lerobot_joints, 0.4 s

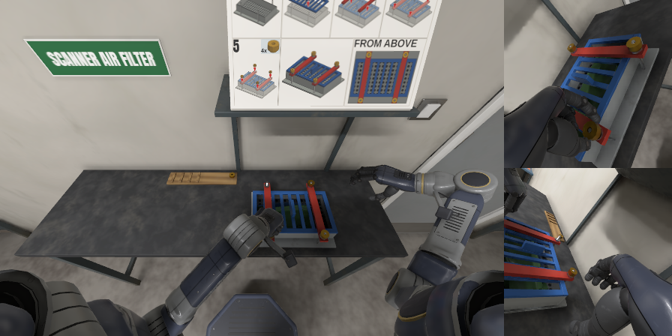R joints 62 38 -21 77 76 -106 -73, 453 -378 181, 21 31 -93, 53 76 38, 65, tips 15 7 124, 21 86 126, 4 87 125, -12 87 122, -28 89 109. L joints -36 5 -14 114 -8 -83 13, 335 -63 102, 0 0 -100, -82 58 0, 3, tips -1 -34 124, 30 -60 125, 7 -45 69, -10 -41 62, -21 -41 56. Torso joints 686. Base. Head 0 49. Camera 111 -2 685, 66 0 -75, 0 -100 0
{"right_j1.pos": 62.4, "right_j2.pos": 37.8, "right_j3.pos": -20.6, "right_j4.pos": 77.2, "right_j5.pos": 76.2, "right_j6.pos": -106.2, "right_j7.pos": -72.7, "right_grip.pos": 67, "right_thumb_x.pos": 14.6, "right_thumb_y.pos": 6.9, "right_thumb_z.pos": 124.4, "right_index_x.pos": 20.7, "right_index_y.pos": 86.2, "right_index_z.pos": 125.6, "right_middle_x.pos": 4.2, "right_middle_y.pos": 86.6, "right_middle_z.pos": 125.2, "right_ring_x.pos": -12.5, "right_ring_y.pos": 86.8, "right_ring_z.pos": 121.9, "right_little_x.pos": -27.9, "right_little_y.pos": 89.1, "right_little_z.pos": 109.3, "left_j1.pos": -35.6, "left_j2.pos": 4.7, "left_j3.pos": -13.9, "left_j4.pos": 114.4, "left_j5.pos": -7.7, "left_j6.pos": -82.8, "left_j7.pos": 13.0, "left_grip.pos": 3, "left_thumb_x.pos": -0.7, "left_thumb_y.pos": -34.3, "left_thumb_z.pos": 124.1, "left_index_x.pos": 30.0, "left_index_y.pos": -60.0, "left_index_z.pos": 125.2, "left_middle_x.pos": 6.7, "left_middle_y.pos": -44.6, "left_middle_z.pos": 69.5, "left_ring_x.pos": -10.2, "left_ring_y.pos": -41.4, "left_ring_z.pos": 62.2, "left_little_x.pos": -21.4, "left_little_y.pos": -40.7, "left_little_z.pos": 56.1, "t1.pos": 686.4, "forward.pos": 0.0, "left.pos": 0.0, "turn_left.pos": 0.0, "pan.pos": 0.1, "tilt.pos": 48.7}

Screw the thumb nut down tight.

{"right_j1.pos": 62.4, "right_j2.pos": 37.8, "right_j3.pos": -20.5, "right_j4.pos": 77.2, "right_j5.pos": 76.2, "right_j6.pos": -106.2, "right_j7.pos": -72.7, "right_grip.pos": 67, "right_thumb_x.pos": 14.5, "right_thumb_y.pos": 6.4, "right_thumb_z.pos": 124.3, "right_index_x.pos": 20.7, "right_index_y.pos": 85.9, "right_index_z.pos": 125.6, "right_middle_x.pos": 4.3, "right_middle_y.pos": 86.6, "right_middle_z.pos": 125.1, "right_ring_x.pos": -12.5, "right_ring_y.pos": 86.6, "right_ring_z.pos": 121.8, "right_little_x.pos": -27.9, "right_little_y.pos": 89.5, "right_little_z.pos": 109.0, "left_j1.pos": -35.6, "left_j2.pos": 4.7, "left_j3.pos": -13.9, "left_j4.pos": 114.4, "left_j5.pos": -7.7, "left_j6.pos": -82.8, "left_j7.pos": 13.0, "left_grip.pos": 18, "left_thumb_x.pos": 14.3, "left_thumb_y.pos": -24.2, "left_thumb_z.pos": 124.3, "left_index_x.pos": 16.9, "left_index_y.pos": -70.1, "left_index_z.pos": 125.4, "left_middle_x.pos": 6.6, "left_middle_y.pos": -44.7, "left_middle_z.pos": 68.9, "left_ring_x.pos": -10.2, "left_ring_y.pos": -41.4, "left_ring_z.pos": 62.3, "left_little_x.pos": -21.3, "left_little_y.pos": -40.8, "left_little_z.pos": 55.6, "t1.pos": 686.4, "forward.pos": -0.1, "left.pos": -0.1, "turn_left.pos": 0.0, "pan.pos": 0.0, "tilt.pos": 48.7}
